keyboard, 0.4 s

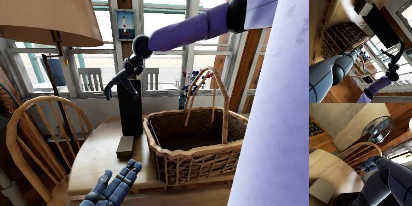R -131 122 408, 2 97 24, -100 2 3, 83, tips 17 -16 102, 26 97 104, 7 97 104. L -80 159 119, 21 -85 48, -44 -52 -73, 26, tips 51 -88 63, 26 -130 85, 7 -130 85. Head -50 20. Camera 410, 0 34 94, 100 0 0

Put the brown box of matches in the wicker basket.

R> a10 f65 w2 q5 l8 x1 L> x1
